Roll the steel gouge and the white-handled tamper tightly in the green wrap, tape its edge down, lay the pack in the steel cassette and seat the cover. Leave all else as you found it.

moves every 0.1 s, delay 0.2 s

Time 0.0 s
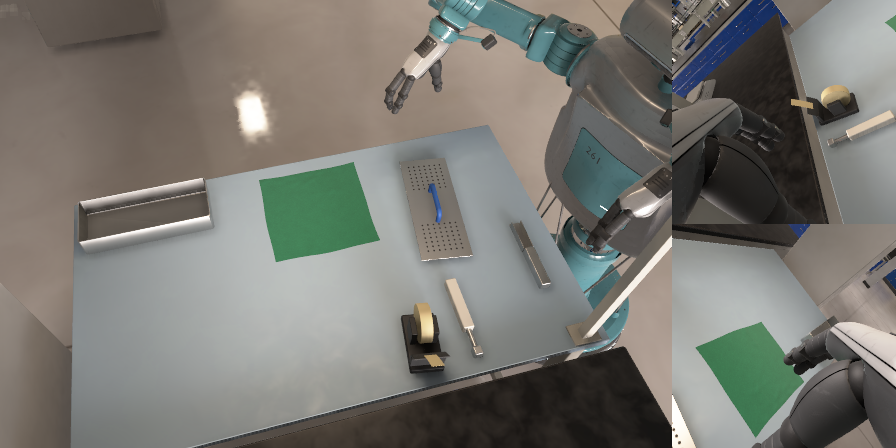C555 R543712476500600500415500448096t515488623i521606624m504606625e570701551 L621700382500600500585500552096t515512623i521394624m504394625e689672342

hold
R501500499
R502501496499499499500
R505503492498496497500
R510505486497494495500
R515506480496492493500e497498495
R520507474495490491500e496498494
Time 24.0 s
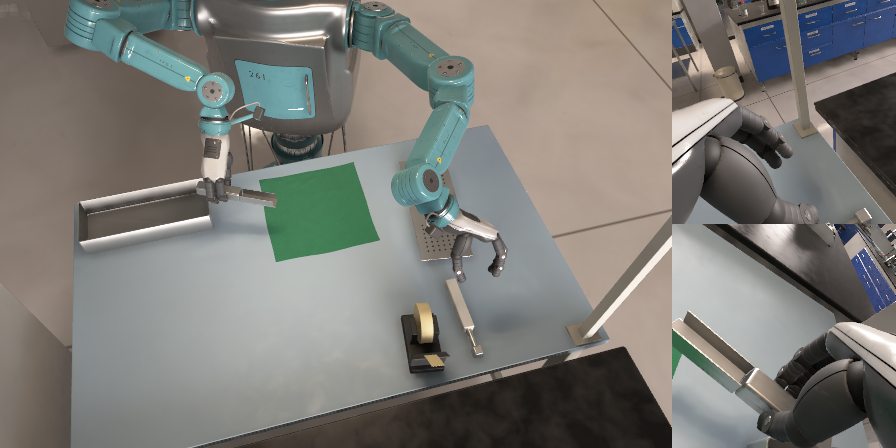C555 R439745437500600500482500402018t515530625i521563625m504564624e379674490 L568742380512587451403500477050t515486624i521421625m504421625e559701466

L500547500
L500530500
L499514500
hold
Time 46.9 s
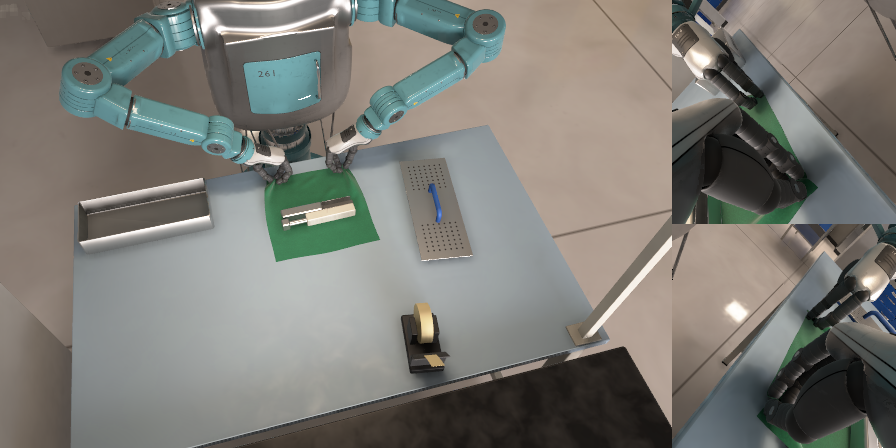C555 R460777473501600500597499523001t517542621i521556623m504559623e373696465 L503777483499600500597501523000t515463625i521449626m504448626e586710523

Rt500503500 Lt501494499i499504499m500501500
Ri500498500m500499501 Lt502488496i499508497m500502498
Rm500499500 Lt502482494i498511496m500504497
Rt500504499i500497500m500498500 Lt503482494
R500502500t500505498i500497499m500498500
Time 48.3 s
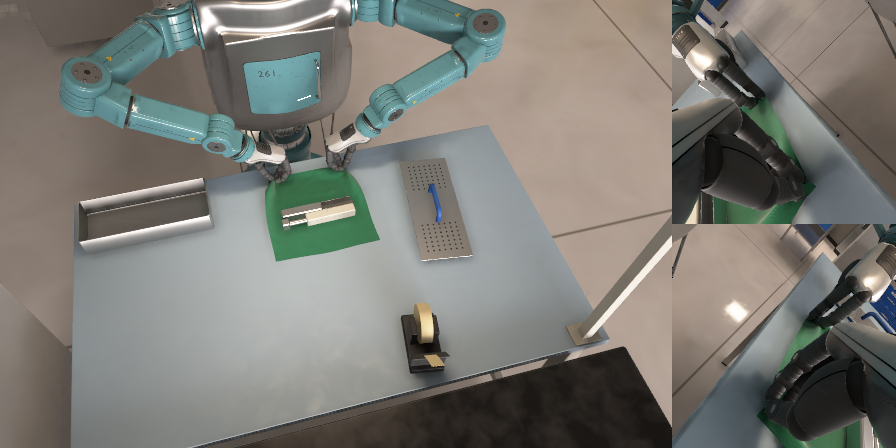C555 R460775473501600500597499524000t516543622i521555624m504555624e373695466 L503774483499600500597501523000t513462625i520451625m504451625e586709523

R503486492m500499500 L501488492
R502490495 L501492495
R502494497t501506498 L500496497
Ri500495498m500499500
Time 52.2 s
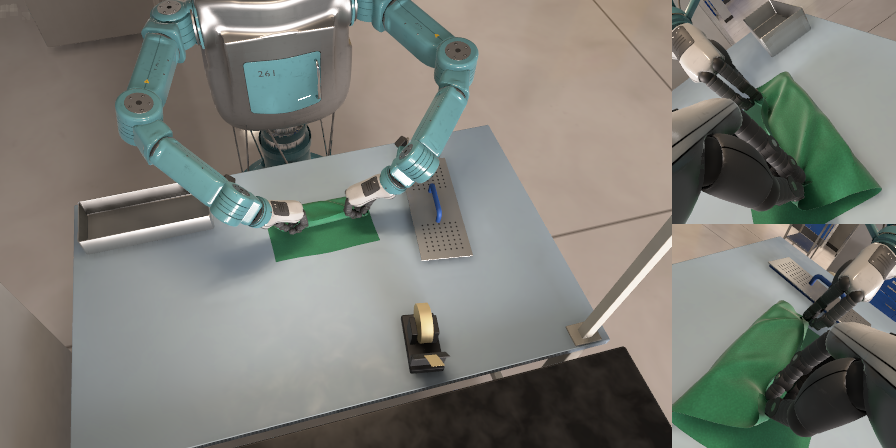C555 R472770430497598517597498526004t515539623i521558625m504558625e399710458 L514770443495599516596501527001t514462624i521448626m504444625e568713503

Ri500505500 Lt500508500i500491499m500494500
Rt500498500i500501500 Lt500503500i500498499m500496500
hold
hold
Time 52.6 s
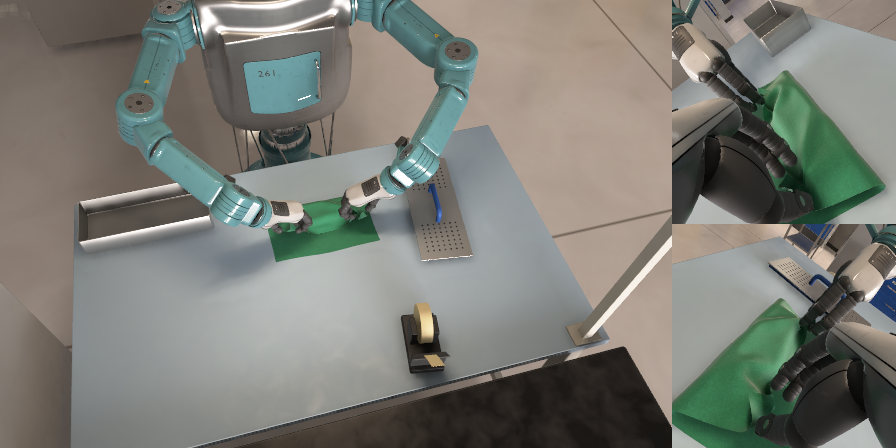C555 R472770430497598517597498526028t515525625i521568625m504568626e399710458 L514770443495599516596501527028t515475624i521431626m504432625e568713503

Lt500499500
R500499500 L500499500
R501498499 L500499499
R501496499 L500496499
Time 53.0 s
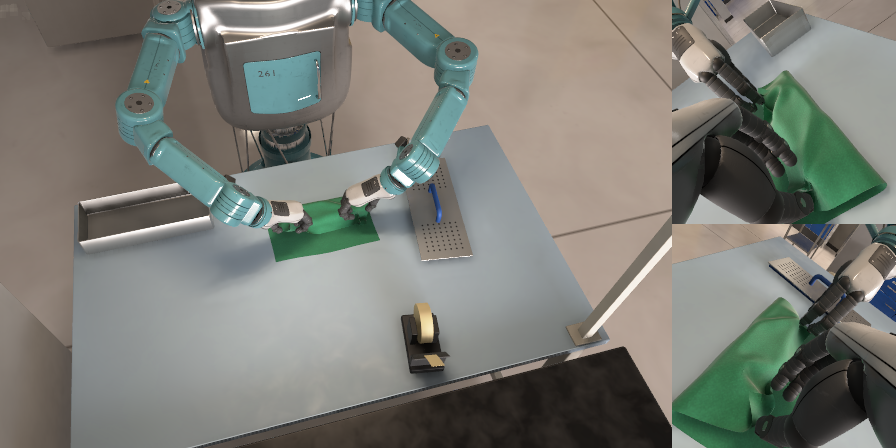C555 R472770431497598517597498526027t515526624i521568625m504568626e399710458 L514770443495599516596501527028t515475625i521432625m504432625e568713503

R500493500 L499493500
R500489505 L495489503
R501487512500501501500 L490488507500501500500
R503491518e491487501 L485492510
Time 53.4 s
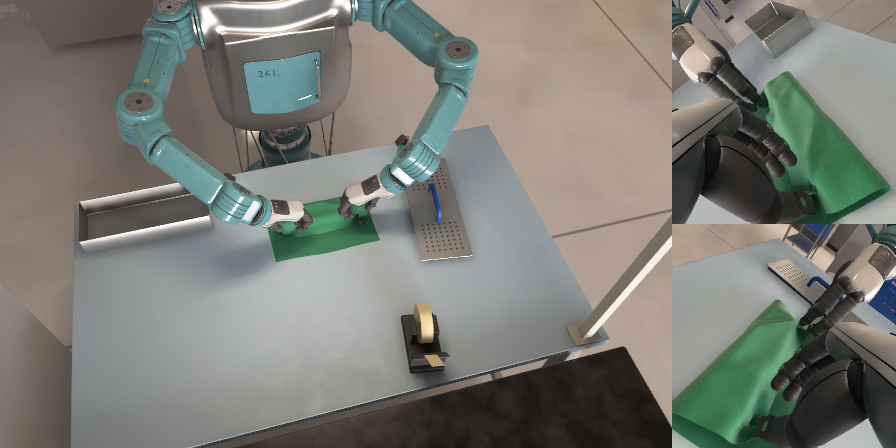C555 R473767431497598517597498526027t515526624i521568626m504568626e398708458 L513767443495599516596501527028t515475625i521432625m504432625e568712503

R504499522 L482499512501501501500
R504506517 L485507508501501501500
R503511507500501500500 L491512502500501500500
R503511496 L497512495
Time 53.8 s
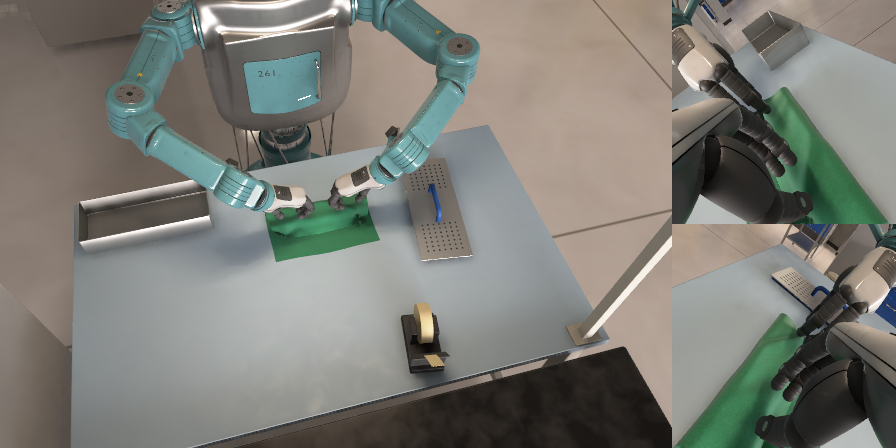C555 R474766439496598517597499525027t515526624i521568626m504568626e395705458 L506766447494598517597501525028t515475625i521432625m504432625e568712503

R503508489 L502508489
R504506486 L504505486
R504506486 L503505485e488501492
R503508489 L502508488
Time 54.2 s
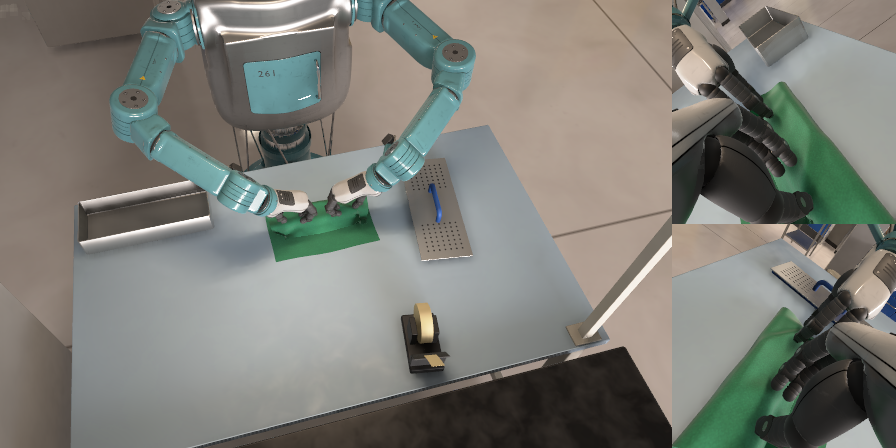C555 R475770435497598517597499524027t515526624i521568626m504568626e398708458 L506770443495598517597501525028t515475625i521432625m504432625e565714501

R502511492 L502511492
R501512496 L501512497
R500511499 L501510499
R500506498 L500506498
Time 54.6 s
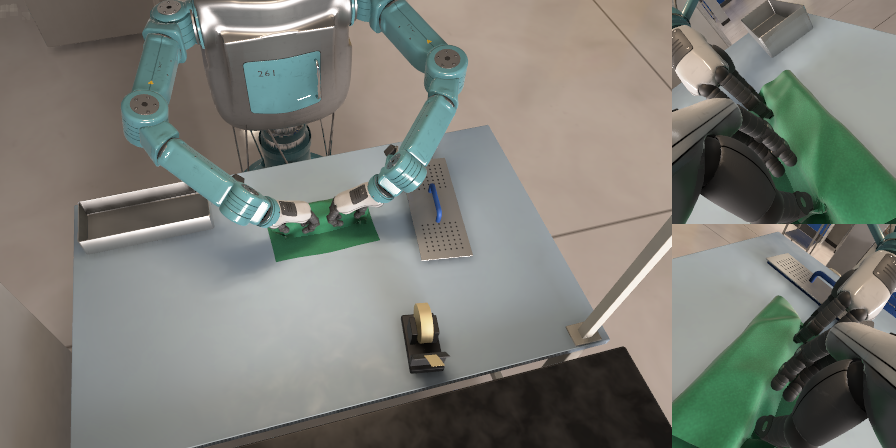C555 R476774432496598517597499524027t515526624i521568626m504568626e402712458 L507774440494598517597501525028t515475625i521432625m504432625e562716499

R501501496 L501502496
R502495491 L502495491
R503491485 L504490486
R498489479496500499500e509494499 L511488482496501499500
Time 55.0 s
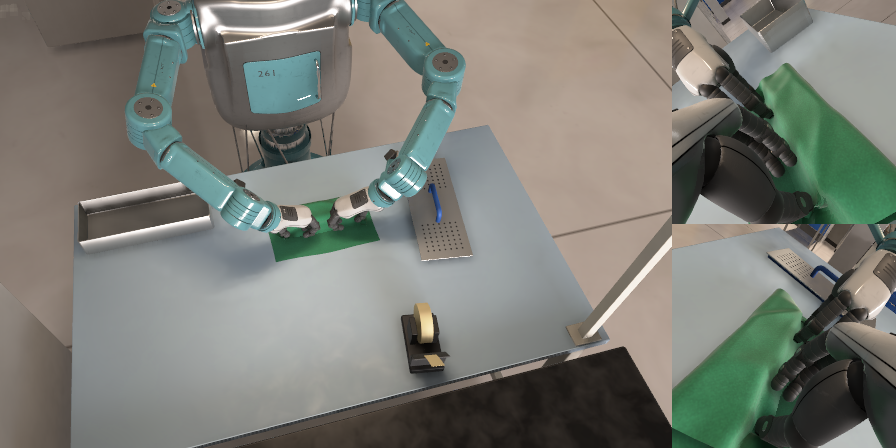C555 R477774430496598517597499524027t515526624i521568626m504568626e403713458 L508775438494598517597501525028t515475625i521432625m504432625e560717498

R490490475491501498500e496491499 L520490481491501498500
R485492477488501497500 L524493485489501497500
R485495484489501497500 L521496491489501497500
R489499491492501498500 L514499496492501498500
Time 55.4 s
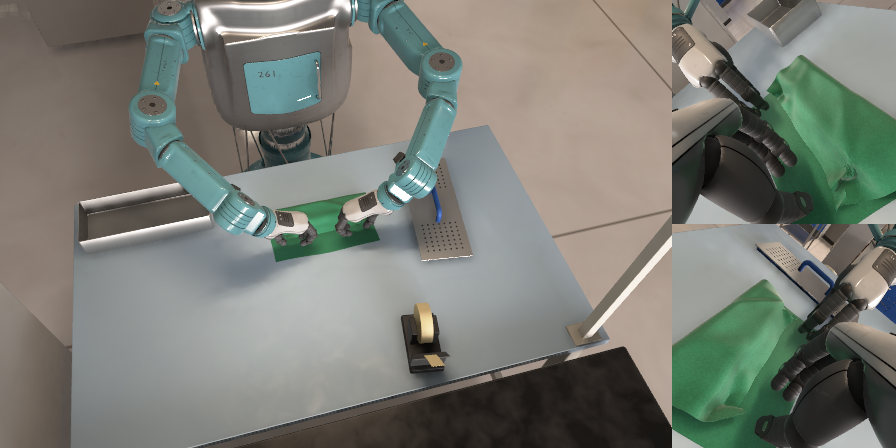C555 R474770420499600507597499524027t515526624i521568626m504568626e403710458 L515771430497600507597501524028t515475625i521432625m504432625e559715497

R495500496
hold
hold
R500506501 L499506500500499500500
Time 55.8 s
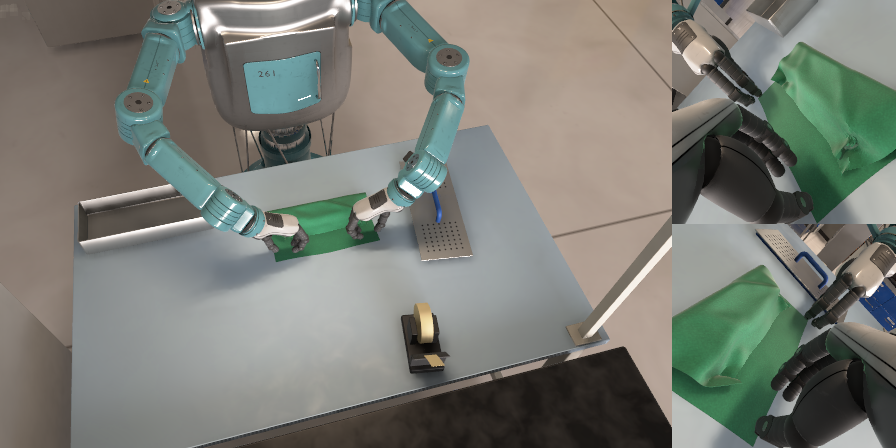C555 R471770418501600500597499523027t515526624i521568626m504568626e398710458 L518770429499600500597501523028t515475625i521432625m504432625e562715499

R500512501 L499512501
R500515501 L499515501e499504500
R501514501501499500500 L500513500
R500510500 L500509500
R500507500 L500507500
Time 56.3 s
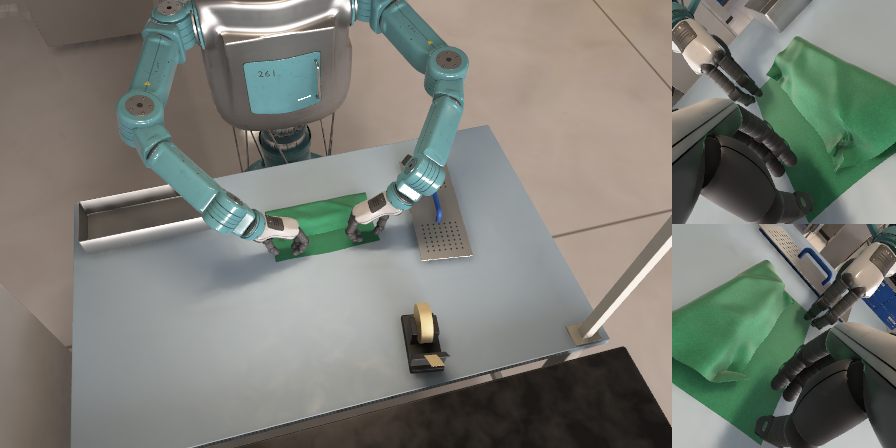C555 R471775418501600500597499523027t515526624i521568626m504568626e399713458 L518775429499600500597501523028t515475625i521432625m504432625e562717499

hold
hold
hold
Rt500506500i500495500m500494500 L499502500t499495500i500505500m500505500
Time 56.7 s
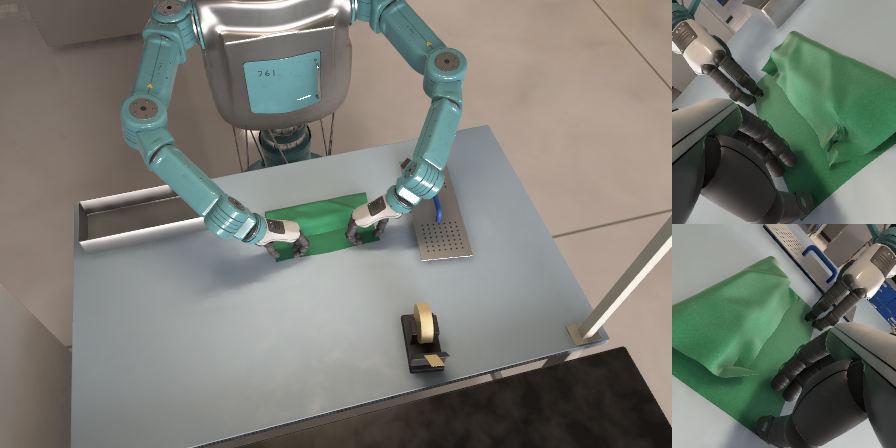C555 R471777418501600501597499524028t515525624i521568626m504568626e400714458 L518777429499600500597501524028t516475625i521432625m504432625e562717499

R501502500
R502502500i500494500m500494500 L498502500t500494500i500505500m500505500
R503502500t500505500i500494500m500494500 L497501499t500494500i500506500m500505500
R503502501t500505500i500494500m500494500 Li500505500m500505500
Ri500494500m500494500 L498501499t500494500i500506500m500505500
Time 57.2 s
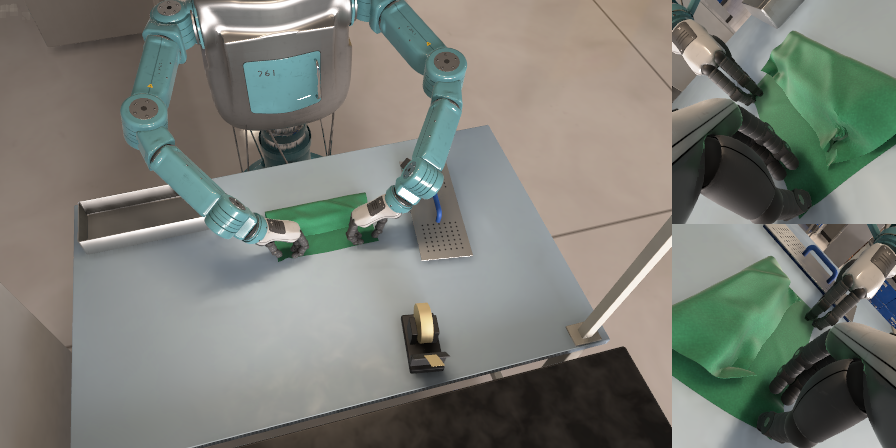C555 R472777418501600501597499524017t515530625i521563626m504562626e401714458 L518777429499600500597501524019t515471625i521437626m504437625e561717499

R502501501t500505500i500494500m500494500 L498501500t500494500i500506500m500505500
R503501501t500505500i500494500m500494500 L497501500t500494500i500506500m500505500
Rt500505500i500494500m500494500 L497501499t500494500i500506500m500505500
R502502500t500506499i500493499m500494499 L497501499t500493500i500506500m500505500
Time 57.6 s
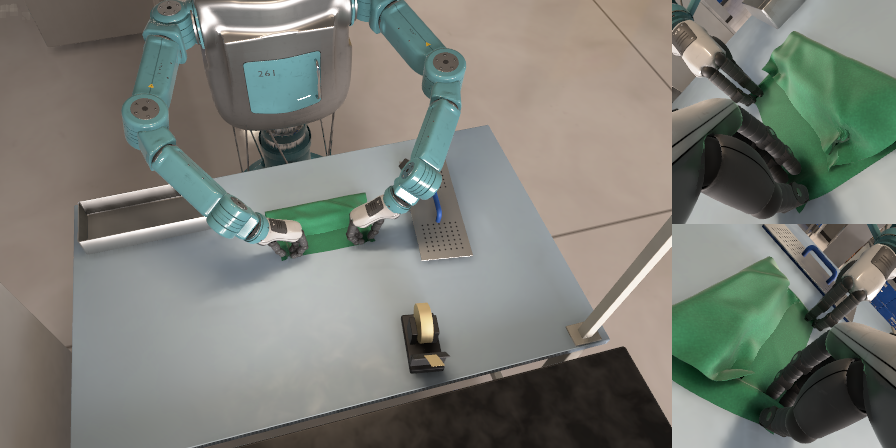C555 R473777418501600501597499524005t515535625i521556626m504555626e401714458 L517777429499600500597501524007t515465625i521444626m504443625e561717498

Rt500506499i500493498m500494499 Lt500493500i500507499m500505500
R501502500t500506500 L499502500t500493499i500506498m500505500
Rt500503500i499497499m500499500 Lt500493499m500506500
Rt500508498i499493498m501498499 Lt501493497i499505498m500501499
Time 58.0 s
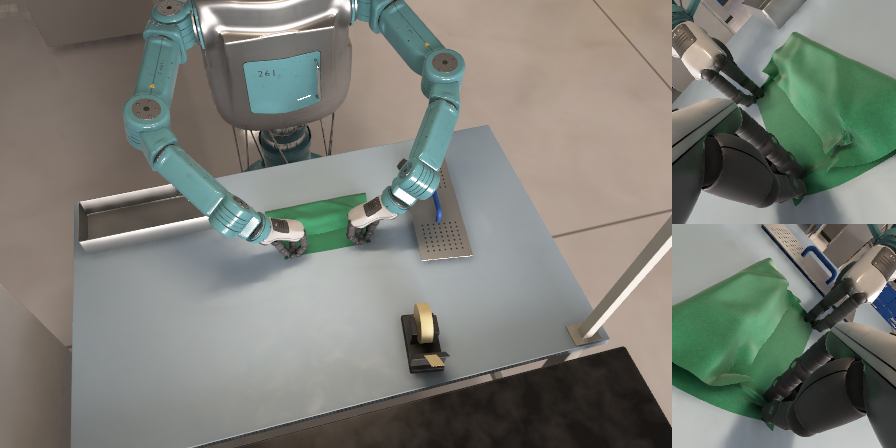C555 R473777419501600501597499524000t515538625i522551626m504548625e401714458 L516776429499600500597501524000t515460626i522449626m504449626e561717498

Rt501514495i498489496m501496498 Lt501488496i499508497m501502498
Rt501517493i499488495m501495497 Lt502481494i498512495m501505497
hold
Rt501517494
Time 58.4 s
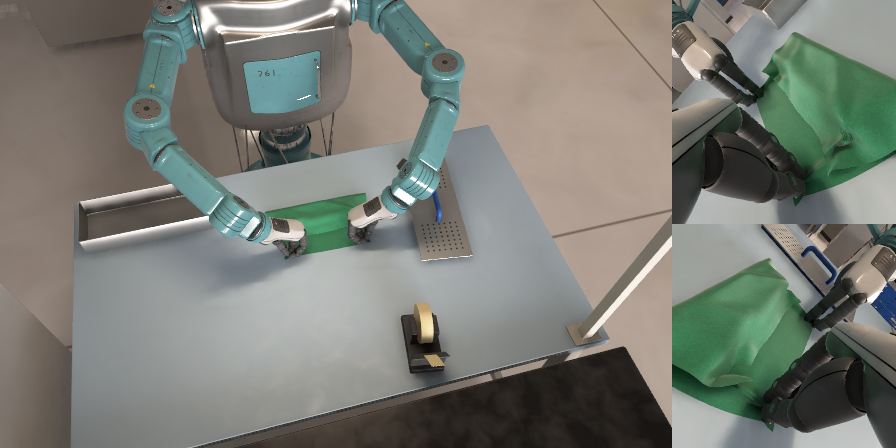C555 R474776419501600501597499524000t515538626i521549625m504548625e402714458 L516777429499600500597501524000t514457625i522450625m504451625e561717498

R500501500m500495498 L500500500
R500499500i497490496 L500499500
R500497500 L500496500
R500493502 L499492502
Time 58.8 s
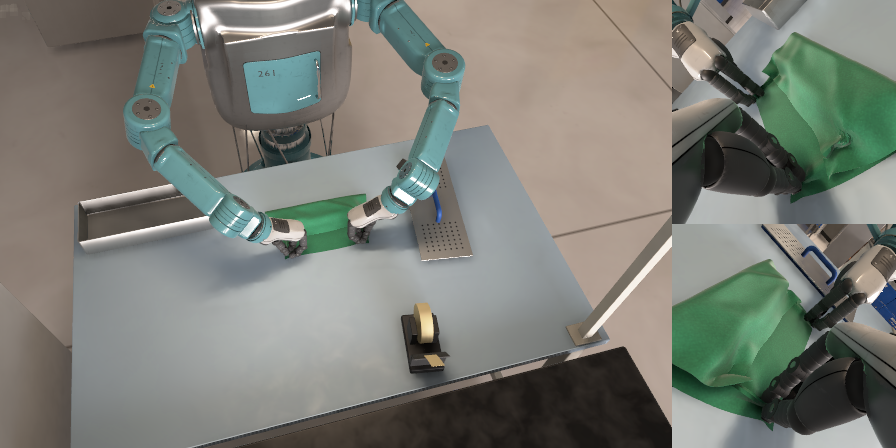C555 R474777419501600501597499524000t516539625i523549625m504547625e401714458 L516777429499600500597501524000t513455625i522451625m504451625e561717498

R499490504 L498490504
R499491505i498490496 L498490505
R500494505 L498493505
R500497503
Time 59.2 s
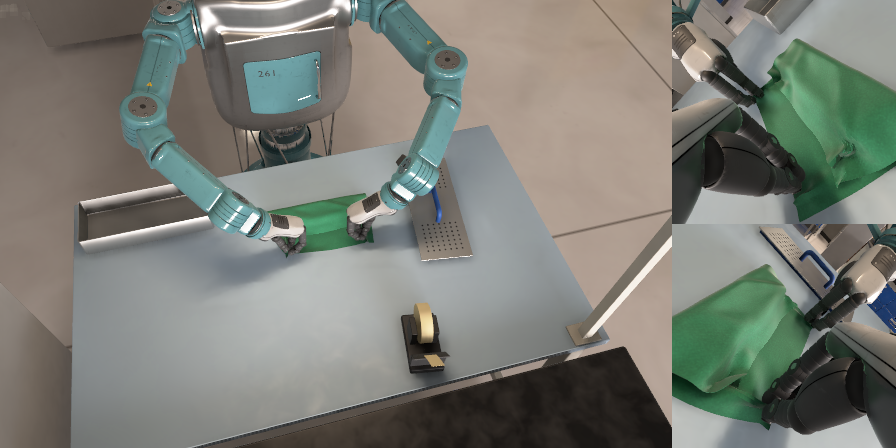C555 R473773420501600501597499524000t515539625i522549625m504547625e399712458 L515773430499600500597501524000t513455625i522451625m504451626e562715499

Lt502502499i500499500m500499499
L500500500
Lm500499500
Lt502494498i499504498m500501499
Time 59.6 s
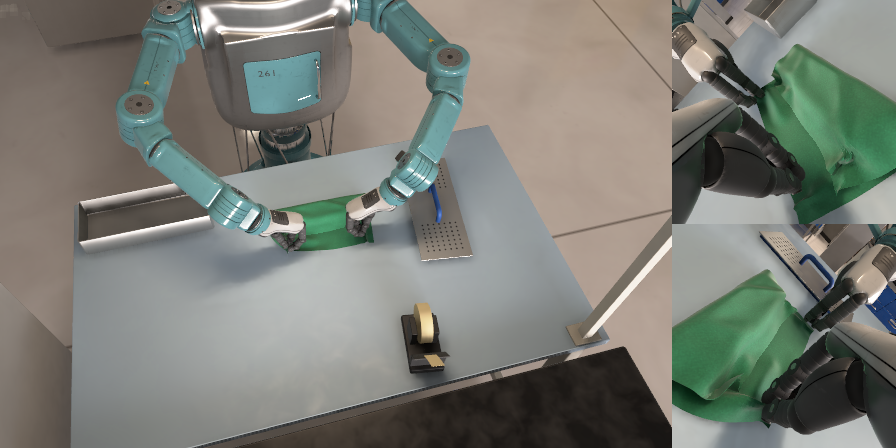C555 R473772421501600501597499524000t515539625i523548625m504547625e399711458 L515772431499600500597501524000t514456625i522449626m504450625e563715500

Lt502495499i499503499m500501500
R500497503497500500500 L500497502498500499500t501496499
R499493506494500499500 L499493506494499499500t501497499i500502500
R497488512489500498500 L498487512489499497500t501498499i500502499m499500500
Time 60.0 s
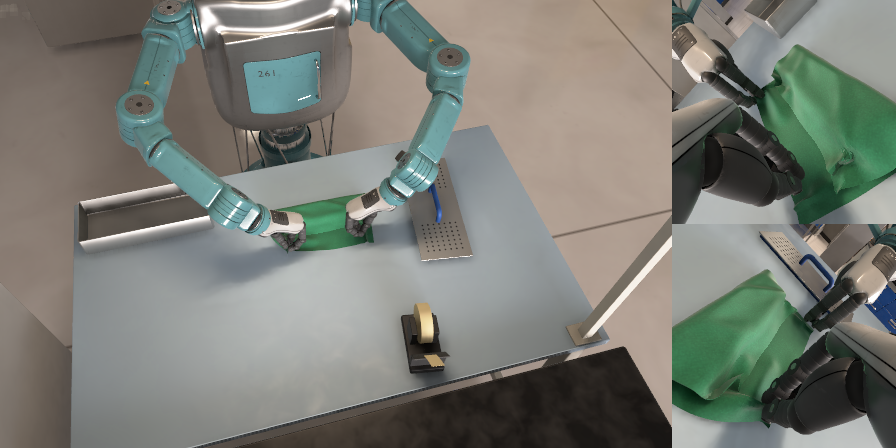C555 R473772421501600499597499524000t515539625i523548625m504547625e398710458 L515772431499600499597501523000t514456624i522449626m504450625e564715500

R496484518484499496500 L496484518485499496500t501499499i500501499
R495484523482499495500e465473510 L494484523482499496500e529479525
R494487525482499495500 L493487527481500496500t501500499i500498500m500499500
R494493525483500496500 L494492526483501496500t501499499
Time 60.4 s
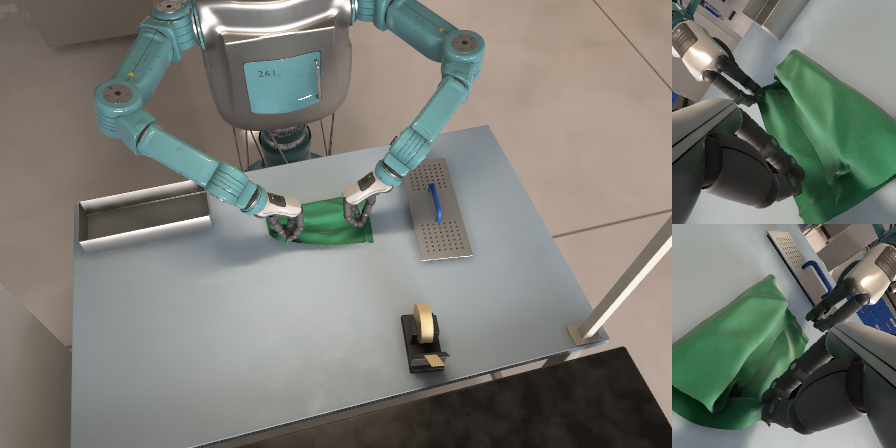C555 R472766427506598479597499524000t515539625i523548625m504547625e385702460 L513766437505598479597501525000t513458624i521451625m503450625e575708509

R494498523484500496500 L494498524484501496500t501498499m501500500
R495501521486499496500 L494501521485500497500t502496499i501499500m501501500
R496503519487499497500e487502505 L495503518486500497500
R497505517487499497500e481524503 L496506516487500497500
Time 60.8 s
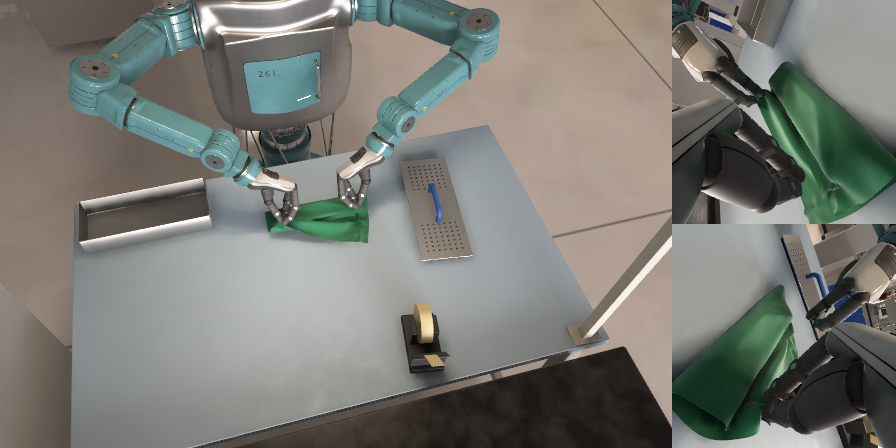C555 R470764435512589457597499525000t515539625i523548625m504547625e378691465 L511764446510589456597501525000t512459624i521452625m504449625e582704518

R497508514487500497500e479535503 L496509515488500497500i500498500
R496510513488500497500e483536504 L496511515489500497500i500497500
R497511512491501497500e487531504 L497512513491500498500t501497499
R498510509495500498500e494519502 L498511509495500499500
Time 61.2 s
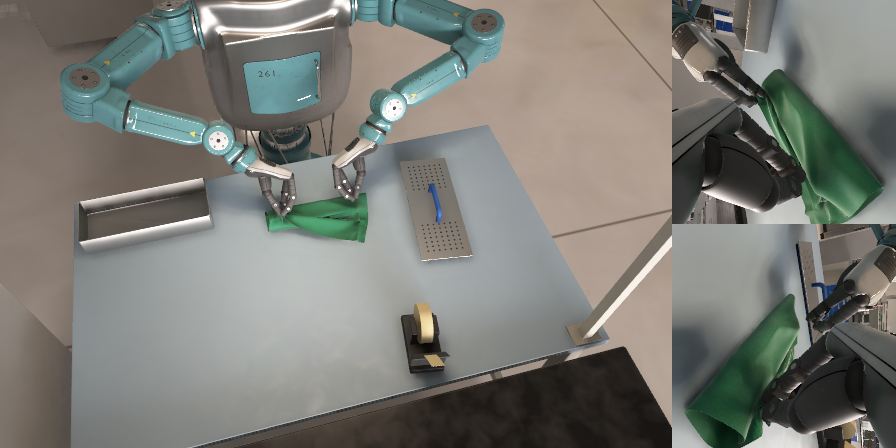C555 R468767442516580442597499526000t515539625i523549625m504547625e370703466 L509766452514580441597501524000t513459624i522452625m504450625e585710522

R499506504 L499507505
L499503502
hold
L500500500
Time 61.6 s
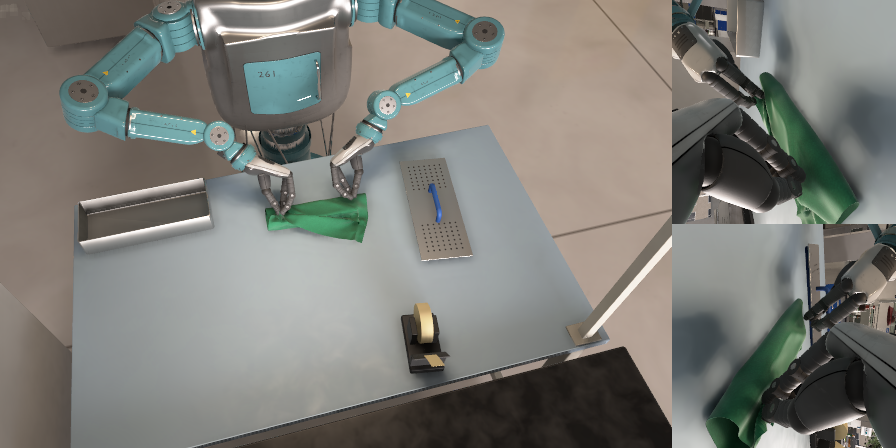C555 R468770444517577438597499526000t515539625i523549625m504547625e368708467 L509770455515577438597501524000t512459624i522452625m504450625e586715524

Li501497500
hold
hold
Li501497501
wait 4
R500498500499501500500 L500496500t501498499i501498500
R500495498500501500500 L500491500t501504500i501493501m500496500
R500492493503500501500 L501484499501500500500t500513501i502485502m500490501
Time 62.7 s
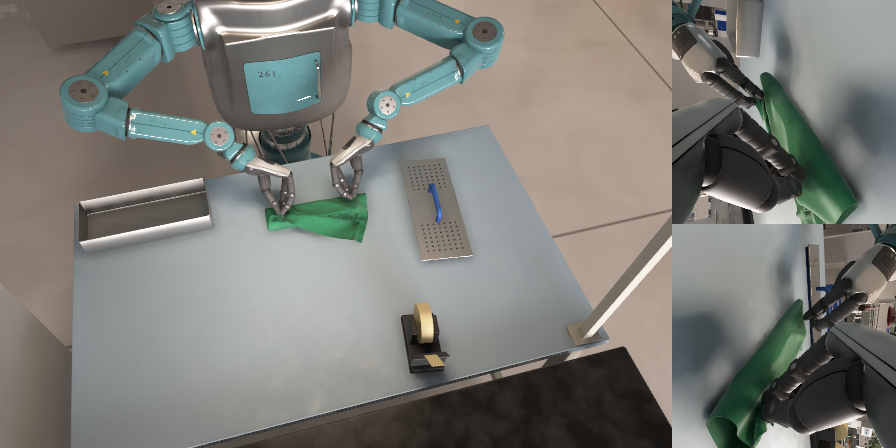C555 R468770444517577438597499526000t515539625i523549625m504547625e368708467 L509769455515577438597501524000t513459624i523451625m504450625e586714524

R501490488506500502500 L502481497503500501500t500518500i501478501m500486500
R503490486510500503500 L504484493507500502500t500515500m500486500
R504491485514500504500 L506490489510501502500t501508500i499490499
R504493483514500504500e526460497 L506493486512501502500i498497499m500495500e494475492
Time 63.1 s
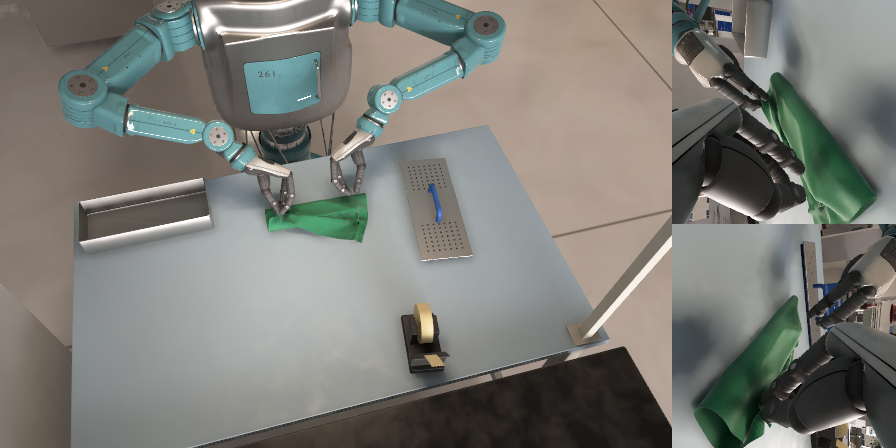C555 R468766441516580442597499525000t515539625i523549625m504547625e371700466 L509763454514579440597501524018t513471624i524437627m504439626e586708524

R504495482513501503500e520479497 L506494486512500503500e492478491
R504497483513501503500e512503495 L506495487512499503500t501499500e492484491
R504500483514500503500e510519492 L507495486512499503500e492493490
R505505479516500504500 L508496482515500503500e490500486
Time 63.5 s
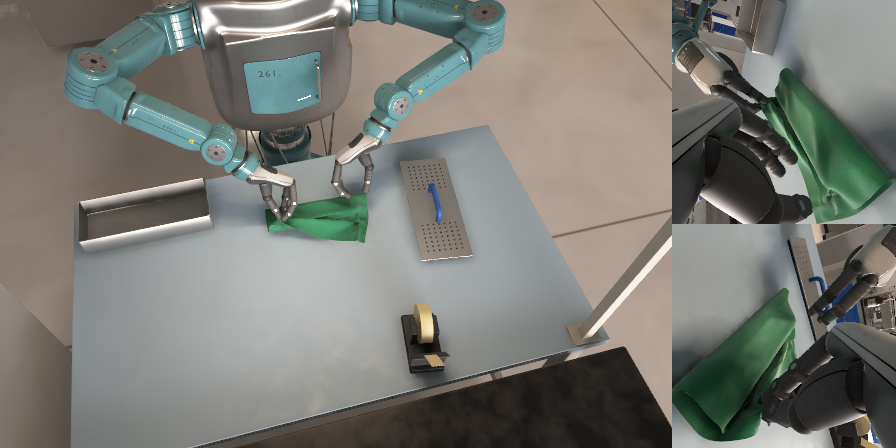C555 R470764434511590459597500524000t515539625i523548625m504547625e380691464 L512760449511588454597501524030t514477624i522431625m504432625e583699520

R506509476518500504500 L509498477517501504500t501499500i499501500e486505481
R507514475519500504500 L508501472518501505500
R506517478518500504500 L508503470517501505500
R504519481514501503500 L508505470517500504500
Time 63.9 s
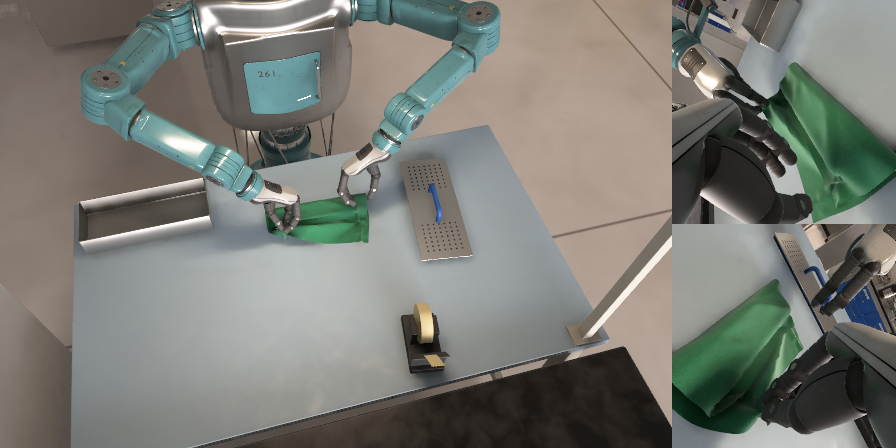C555 R472767426505598481597500525000t515539625i523548625m504547625e389702460 L515759442506596474597501524029t515475624i521431625m504432625e577701512

R503518484509501502500 L507506473514500503500
R501514489504501501500 L504508481510500502500
R500508494 L503509489505500501500
R500504497 L502510495502500501500
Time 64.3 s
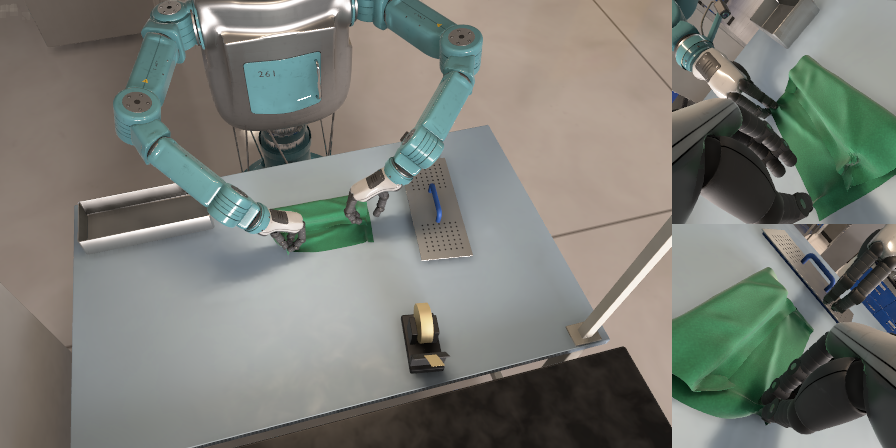C555 R473774420501600500597499524000t515539625i523548625m504547625e400712458 L518762431500600496597501523028t515475624i521432625m504432625e565708501

R500501498499501500500 L501510498
L501508499
L500505500
hold
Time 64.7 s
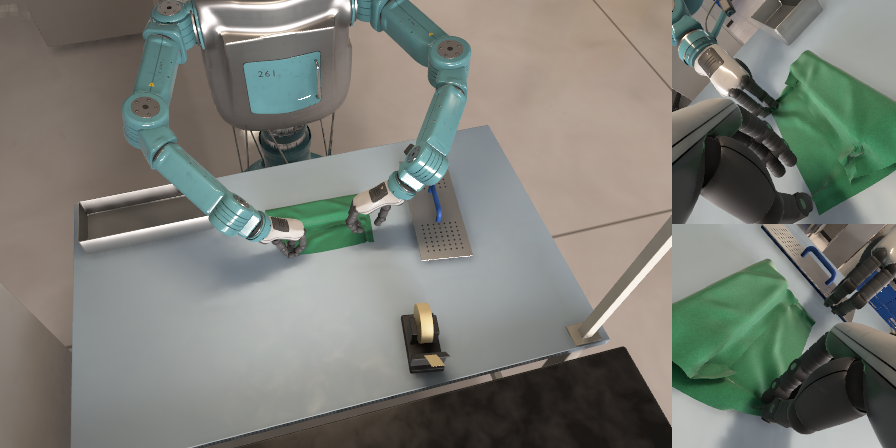C555 R473776419501600500597499523000t515539625i523548625m504547625e401712458 L518766429498600500597502523028t515475624i521432625m504432625e563710499

hold
R500500500
hold
hold
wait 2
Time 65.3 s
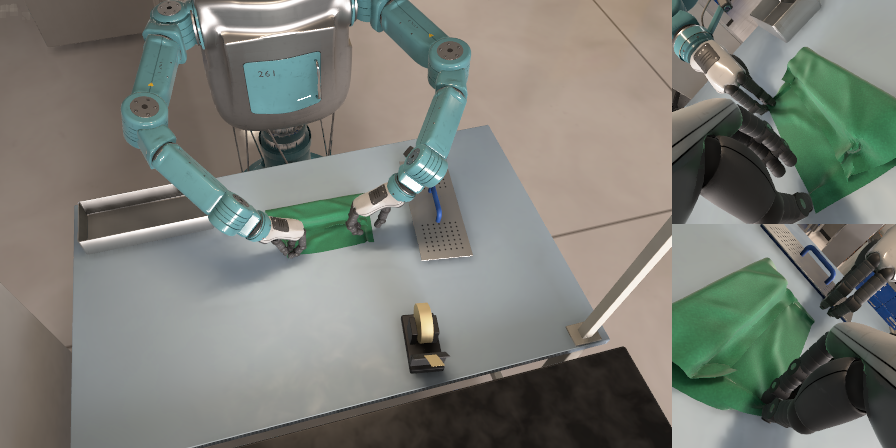C555 R473776418501600500597499523000t515539625i523548625m504547625e401712458 L518767429498600499597502523028t515475624i521432625m504432625e563711499

L497505499
L495511499500499499500
L493517499e494504495
L493519499
L495517499
L498514499
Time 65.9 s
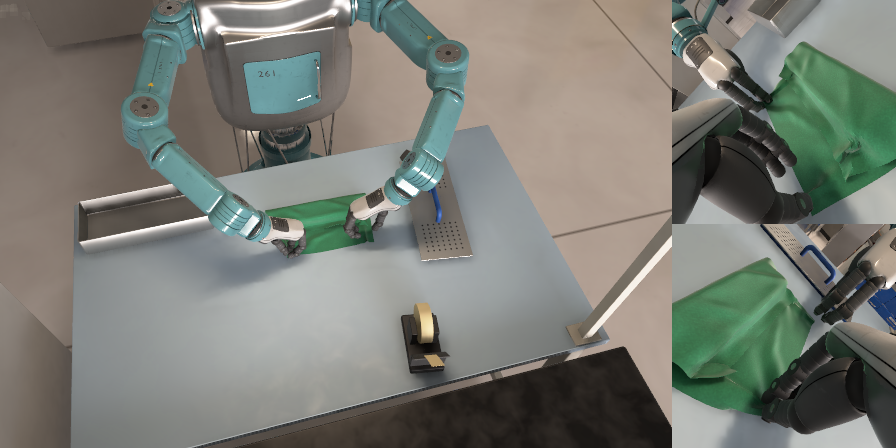C555 R473776418501600500597499523000t515539625i523548625m504547625e401712458 L516772429499600499597501523028t515475624i521432625m504432625e561712498

L500509499
L500506500
hold
hold
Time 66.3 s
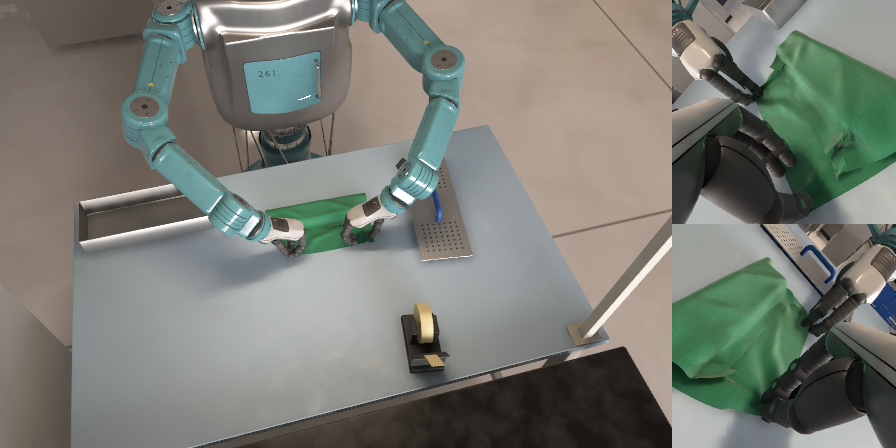C555 R473776418501600500597499523000t515539625i523548625m504547625e401712458 L515777429499600499597501524028t515475624i521432625m504432625e560715498

L500502500501500500500
hold
Lm500499500
Lt500499501
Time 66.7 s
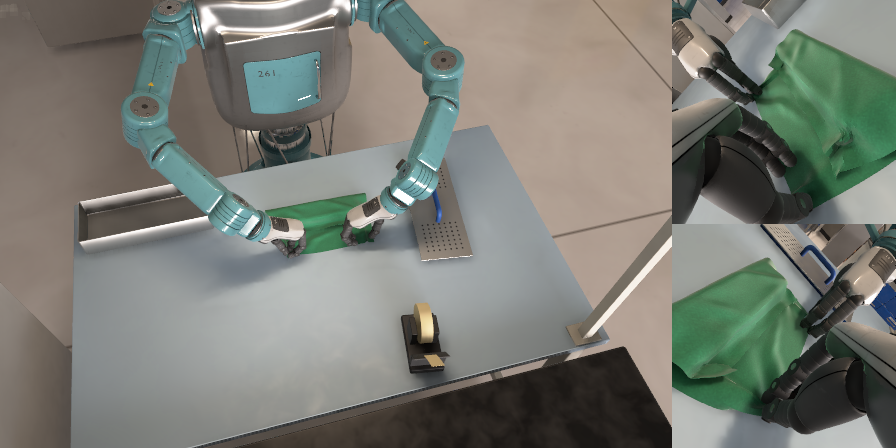C555 R473776419501600500597499523000t515539625i523548625m504547625e401712458 L515777429499600500597501524028t515475624i521432625m504432625e560715498

Lt500497500i500504500m500504500
L499501500t500496500i500505500m500505500
L498501500t500494500m500505500
L497501500i500505500m500505500
L498501500t500495500i500505500m500505500
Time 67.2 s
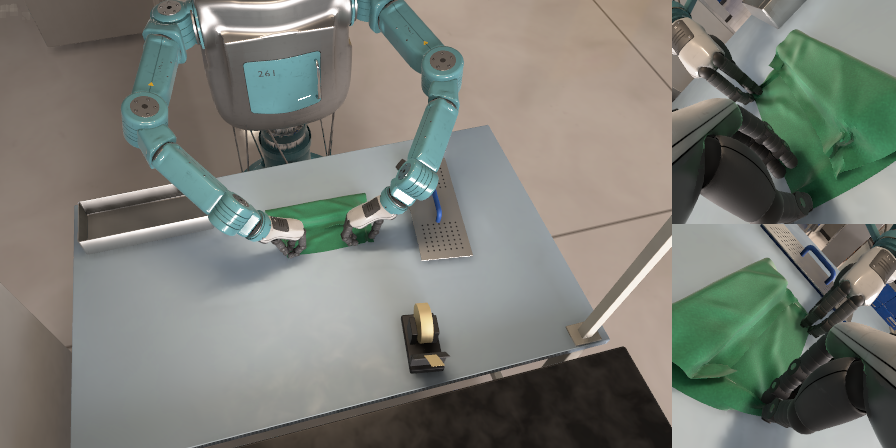C555 R473776419501600500597499523000t515539625i523548625m504547625e401712458 L515777429499600500597501524023t515473624i521435625m504436625e560715497

L498502500t500495500i500505500m500505500
L497501499t500495500i500505500m500505500
L497502499t500494500i500505500m500505500
L497502499t500494500i500505500m500505500
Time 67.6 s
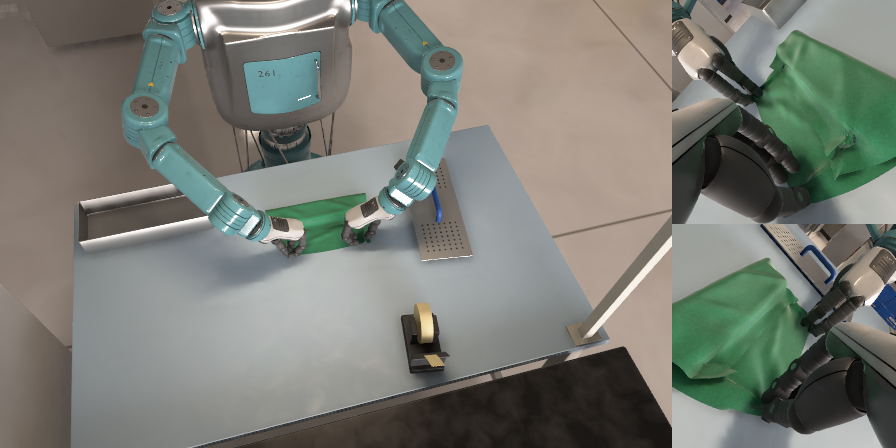C555 R473776419501600500597499523000t515539625i523548625m504547625e401712458 L514777429499600500597501524012t515468625i521441625m504441625e559715497

L497501500t500494500i500506500m500506500
Lt500493500i500506500m500506500
L498502500t500493499i500506499m500506499
Lt500492499i500506498m500505499
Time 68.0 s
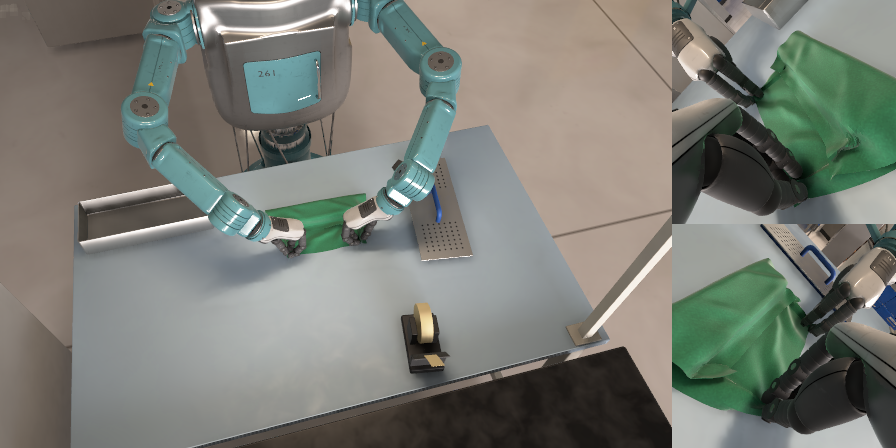C555 R473776419501600500597499523000t515539625i523548625m504547625e401712458 L513777428499600500597501524001t515463625i521447626m504447626e559715497

Lt500492499
L500502500t500494498i500504499m500501500
Lt501489496i499507498m500502499
Lt502484494i499511496m500505498
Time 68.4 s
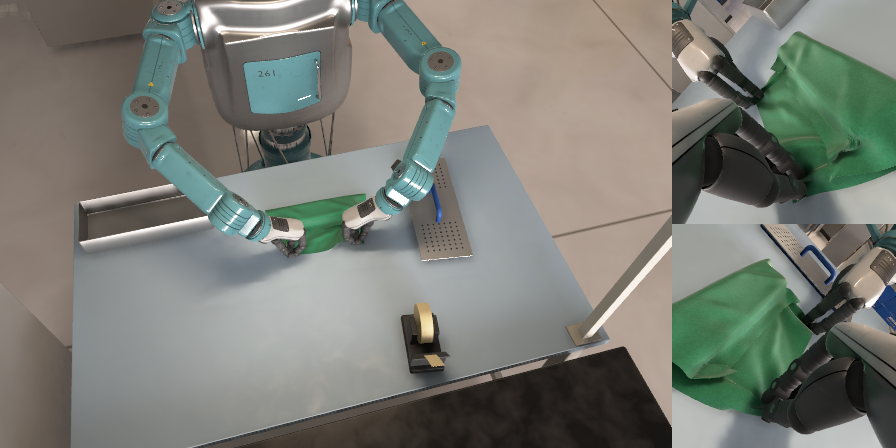C555 R473776419501600500597499523000t515539625i523548625m504547625e401712458 L513776428499600500597501524000t515461626i521449626m504451626e559715497

Lt502482493i498512495m501505497
hold
Lt502483494
R500499500 L500501500
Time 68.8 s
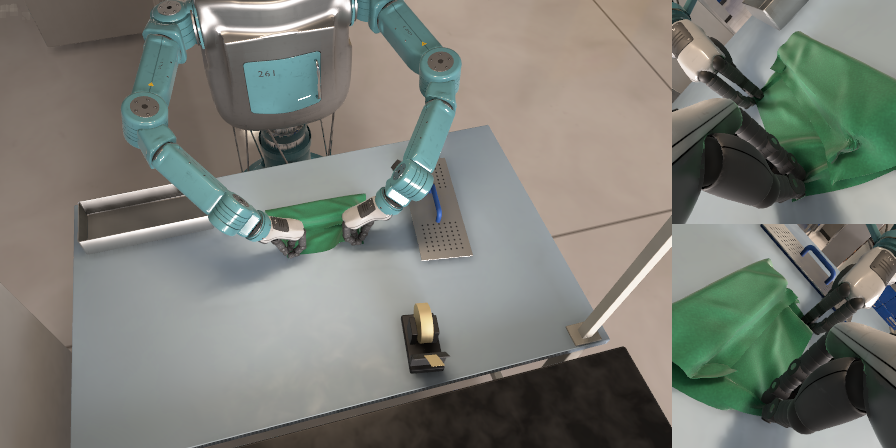C555 R473776419501600500597499523000t515539625i523548625m504547625e401712458 L513777428499600500597501524000t514460625i521450626m504452625e559715497

R500497500 L500499500
R500495500 L500495500
R500493502 L499491502
R500492504 L498490504
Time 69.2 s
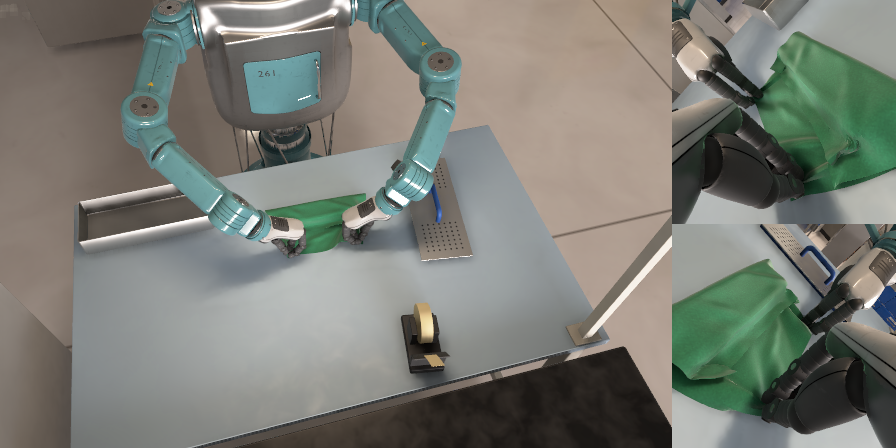C555 R473775419501600500597499523000t515539625i523548625m504547625e400711458 L513776428499600500597501524000t514460625i520449626m505452625e559715497

R500494506 L498492506
R499497506 L498495505
hold
R500499501
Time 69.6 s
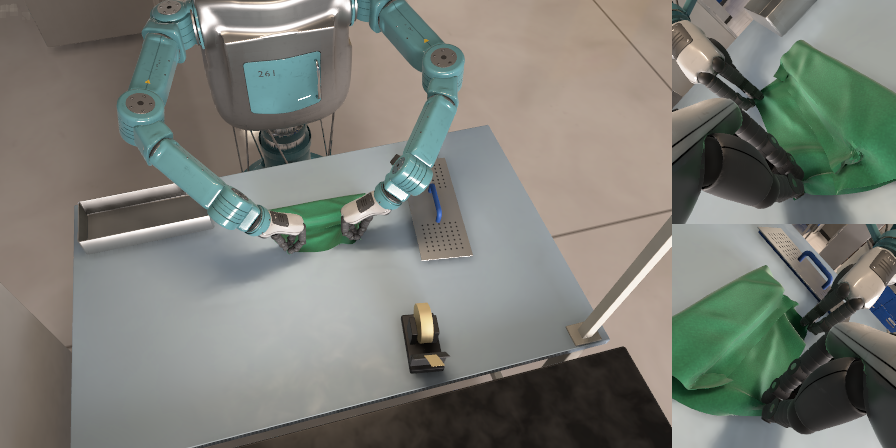C555 R473772420501600499597499523000t515539625i523548625m504547625e398710458 L512773430499600500597501524000t514460625i520449626m505452625e561713498

hold
hold
R500497503497500500500 L499496503497500499500
R499493506494499499500e487487502 L498491507493499498500
R496487513489499497500 L498485514488499497500
